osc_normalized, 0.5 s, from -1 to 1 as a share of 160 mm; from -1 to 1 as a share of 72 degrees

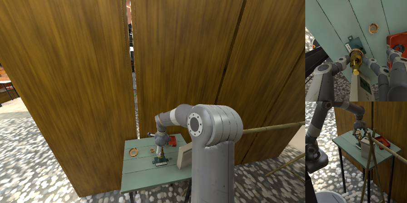R 555 -1 119, 0 0 -100, 88 -48 0, 30, tips 0 -28 176, 30 95 176, 0 25 178, -30 94 176. Base. Camera 32 143 776, 90 -14 -42, -15 -99 0

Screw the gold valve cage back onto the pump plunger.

[0.001, 0.005, 0.000, 0.001, 0.000, -0.672, 0.81, 0.000, 0.000, 0.000, 0.000, 0.000, 0.000, 0.000, 0.000, 0.000, 0.000, 0.000, 0.000, 0.000, 0.000, 0.000]
